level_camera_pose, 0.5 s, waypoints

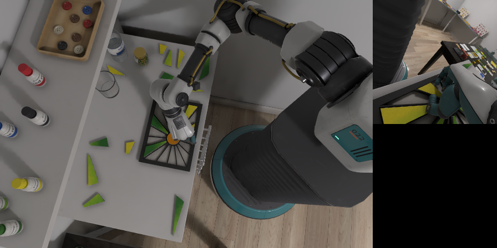R -2 1024 225, 7 100 -2, 44 -5 -89, 15, tips 18 26 106, 18 67 108, 7 45 63, -10 43 56, -22 42 51. Base. Camera 1038, -1 97 25, 100 1 0
R500756306507600498544495411015t500500500i500500500m500500500r500500500l500500500 B500500500

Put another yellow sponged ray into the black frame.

R484750307506600497539495408013t500501500i500499500m500498507r500498504l501498505
